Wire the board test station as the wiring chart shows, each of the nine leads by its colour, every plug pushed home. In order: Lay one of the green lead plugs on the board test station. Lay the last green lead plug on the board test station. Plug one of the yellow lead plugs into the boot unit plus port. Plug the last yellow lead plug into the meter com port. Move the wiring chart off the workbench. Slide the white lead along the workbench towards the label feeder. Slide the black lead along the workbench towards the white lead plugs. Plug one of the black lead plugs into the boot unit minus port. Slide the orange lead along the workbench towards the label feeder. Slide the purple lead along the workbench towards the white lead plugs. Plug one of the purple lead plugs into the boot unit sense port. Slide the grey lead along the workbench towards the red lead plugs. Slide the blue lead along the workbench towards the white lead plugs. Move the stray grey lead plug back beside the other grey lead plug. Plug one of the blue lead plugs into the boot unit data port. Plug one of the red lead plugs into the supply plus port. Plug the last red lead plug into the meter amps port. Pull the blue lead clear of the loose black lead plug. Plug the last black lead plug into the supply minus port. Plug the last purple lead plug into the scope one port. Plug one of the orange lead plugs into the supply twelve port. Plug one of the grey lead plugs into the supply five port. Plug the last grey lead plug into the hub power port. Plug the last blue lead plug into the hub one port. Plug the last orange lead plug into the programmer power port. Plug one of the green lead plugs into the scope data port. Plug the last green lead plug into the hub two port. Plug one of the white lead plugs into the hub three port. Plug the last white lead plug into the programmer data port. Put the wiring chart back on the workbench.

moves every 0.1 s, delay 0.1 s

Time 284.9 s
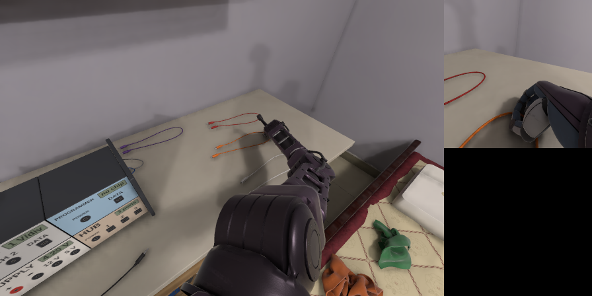C544 R555641420470584545583500555000t515532590i517542592m506537557r492535550l482534545e556591320 E435544

R499491499t500492500i498512500m500500505l500500503
R499484499t500493501m500500502r500500502
R499475499m499500502l500500501
R498473499r500500502l500500501
R498482499m500500501
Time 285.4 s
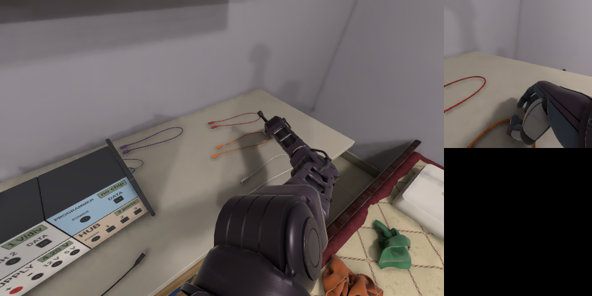C544 R555635420470584546584500555008t515524591i515554591m505537561r492534553l482534549e558589320 E435544

Rr500500502
Rr500499502l501499501
R499499500
hold
Re494509499
Re485521497
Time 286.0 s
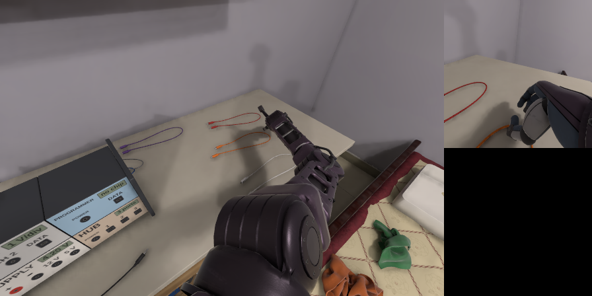C544 R555631420470584545583500555009t514524591i515555591m505537562r492534556l482533550e559587320 E435544

Re477529497
Re471529499
Re468527501
Re465523503
Re463519505
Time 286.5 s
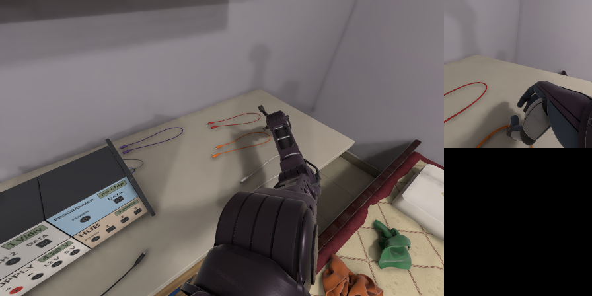C544 R555631420470584545583500555009t514524591i515555591m505537562r492534556l482533550e546602319 E435544

Re461514508
Re460509510
Re460504512
Re461499513
Re462494515
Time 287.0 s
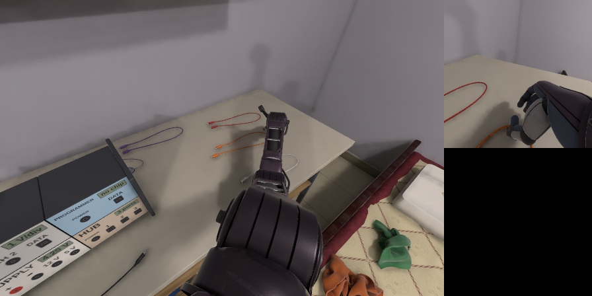C544 R555631420470584545583500555009t514524591i515555591m505537562r492534556l482533550e530606322 E435544

Re463489516
R499499499e466485517
Re469480518
Re472476519
Re476472519
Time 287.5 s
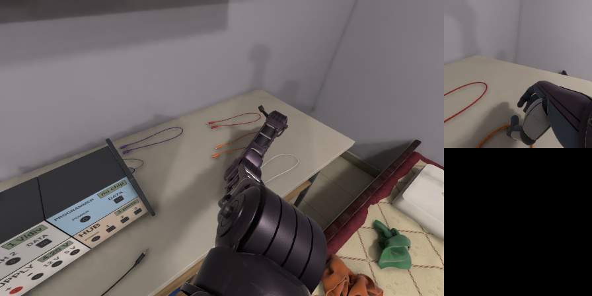C544 R555631420470584546583500555009t514524591i515555591m505537562r492534556l482533550e513601329 E435544

Re480469519
R496495500500499498500e482469517
R485480500500494494500e478478509
R474464500500489489500e474488501
R465456500500485486500e472495496
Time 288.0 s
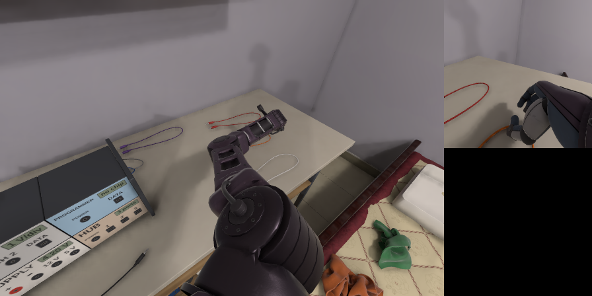C544 R551626420472585544581496559009t514524591i515555591m505537562r492534556l482533550e498587337 E435544

R462456500500483484500
R460457501501482483500
R460457501501481482500
R459458501501479481500
R458459501500478480500
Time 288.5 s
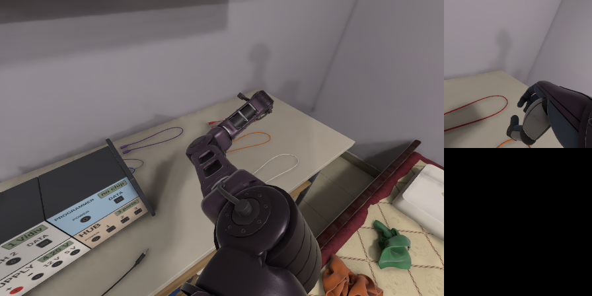C544 R534605420485591538556476579009t514524591i515555591m505537562r492534556l482533550e487587333 E435544

R456461501500478480500
R453465501501478480500
R450472501501477479500
R447480500501477479500e485499493
R444490500501477479500e484501492
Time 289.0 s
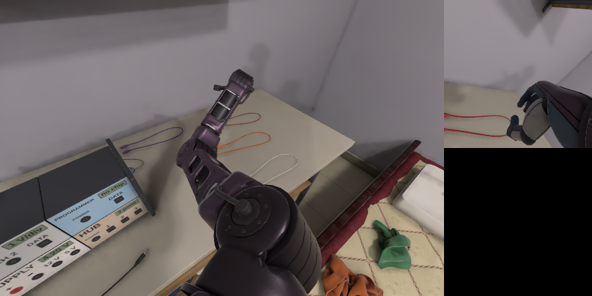C544 R514590421503593537517464592009t514524591i515555591m505537562r492534556l482533550e482587331 E435544

R443500501501477479500e488506490
R444511501500477478500
R448520500500478479500
R451528500501478480500
R455533500501478480500
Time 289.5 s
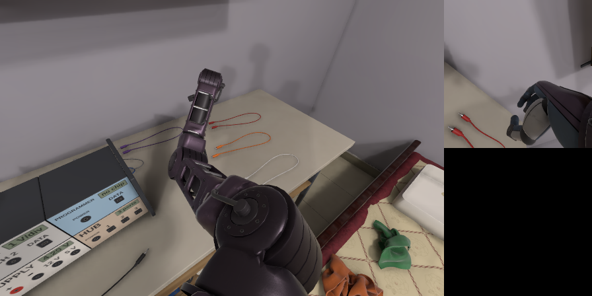C544 R488591422522588541467467588009t514524591i515555591m505537562r492534556l482533550e477591326 E435544

R456537500501478481500
R458539499500479481500
R460539499500481482500
R461540499501482483500
R463542499501483485500
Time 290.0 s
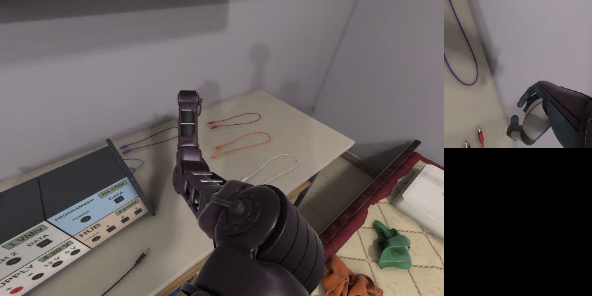C544 R465611423534578553428486568009t514524591i515555591m505537562r492534556l482533550e480598323 E435544

R468543499500484486500
R480541499500488490500
R491535499501493495500
R499521499
R500507499500499500500
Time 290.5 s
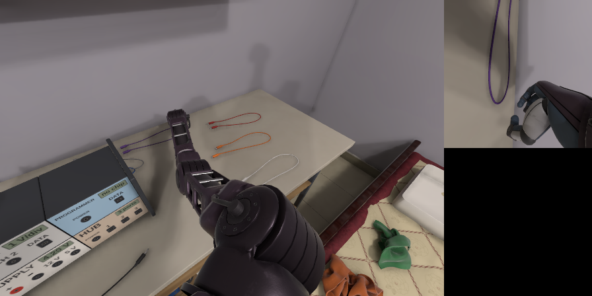C544 R454630423536571561414500551009t514524591i515555591m505537562r492534556l482533550e482598323 E435544

hold
R500499499
hold
hold
R496502495
R490508489
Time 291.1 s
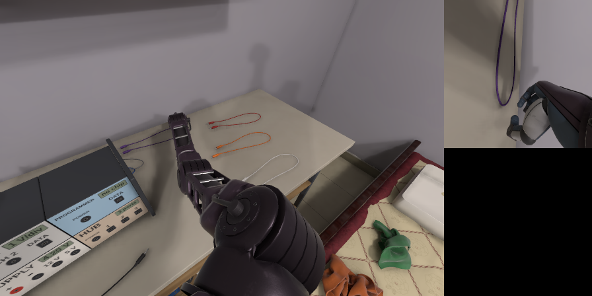C544 R453631423536571561414500551009t514524591i515555591m505537562r492534556l482533550e482598324 E435544

R487514487
R491516490
R496516494
R500513498
R501508499
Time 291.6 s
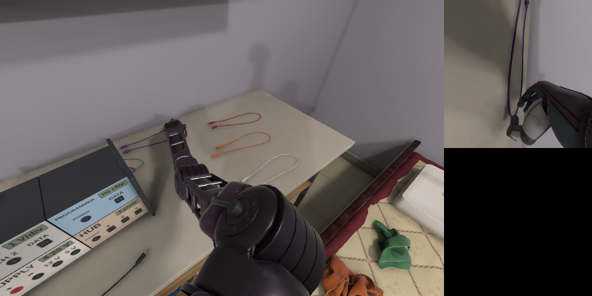C544 R449639419536571561414500551009t514524591i515555591m505537562r492534556l482533550e480599321 E435544

R500503499
hold
hold
Rt501501500i500499500
Rt501505500i500496500
hold
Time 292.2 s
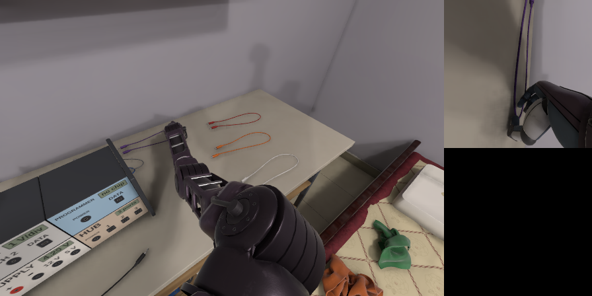C544 R449640420536571561414500551009t514524590i515554591m505536562r492534556l482533550e480599322 E435544

Ri501495500
Ri501495500
R501500499
Rt500496500i500496500
Ri500496500
